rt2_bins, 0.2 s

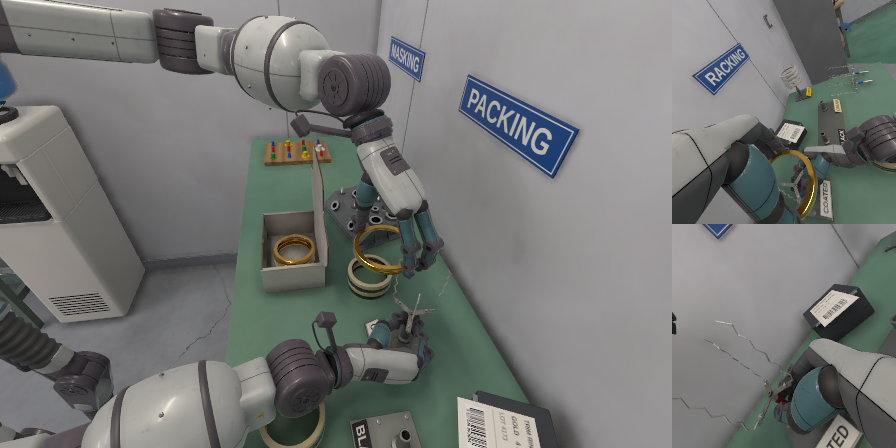R 924 49 870, 45 86 -24, 85 -49 -17, 5, tips 22 47 153, 31 67 155, 6 78 154. L 856 72 1056, 1 1 -100, -66 76 0, 101, tips 21 3 154, 30 -118 155, 6 -119 155. Base. Camera 776 -308 1400, 0 78 -62, 100 2 2

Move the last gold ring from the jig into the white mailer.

0 128 128 128 128 128 128 255 128 128 128 128 128 128 128 128 128 94 141 127 127 127 109 70 128 128 128 128 128 128 128 128 128 128 128 128
